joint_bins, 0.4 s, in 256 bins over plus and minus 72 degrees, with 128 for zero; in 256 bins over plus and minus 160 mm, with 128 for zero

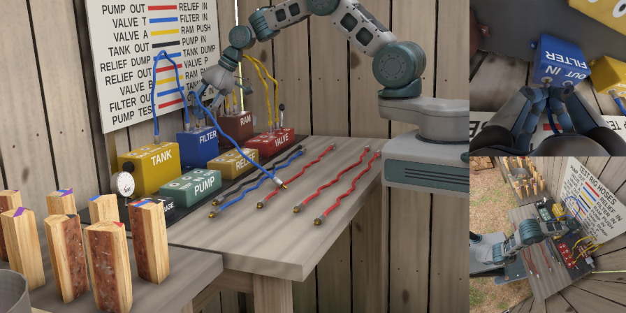R joints 23 -28 39 78 -19 32 -56, 789 83 159, 45 32 -83, 14 90 42, 5, tips 0 -7 159, 9 0 160, 0 16 157, -17 0 157. Torso joints 582. Base. Camera -335 1281 445, 62 -74 -26, -78 -63 -7

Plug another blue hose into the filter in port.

128 128 129 128 128 127 128 0 128 128 128 128 128 128 128 128 128 128 128 128 128 128 128 128
